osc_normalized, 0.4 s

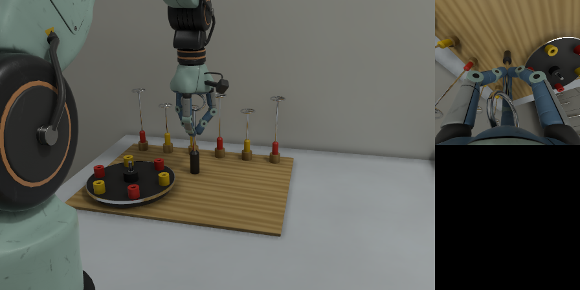R 538 -2 116, 1 1 -100, -49 87 0, 3, tips 0 -10 145, 8 4 145, -8 5 145. Base. Camera -269 -257 423, 90 22 -38, 24 -97 -1

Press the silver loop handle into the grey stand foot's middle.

[-0.044, 0.052, 0.224, 0.000, 0.000, 0.000, 1.00, 0.000, 0.000, 0.000, 0.000, 0.000, 0.000, 0.000, 0.000, 0.000, 0.000, 0.000, 0.000]
